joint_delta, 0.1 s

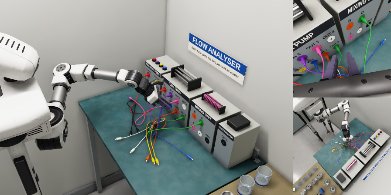R joints -68 102 78 118 97 56 -34, 792 -16 167, 64 -29 -71, -42 -91 -1, 23. Torso joints 574. Base. Camera 150 -954 1028, 40 71 -58, 87 -49 0

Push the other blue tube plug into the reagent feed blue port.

R549458499473417480678503 B500500500
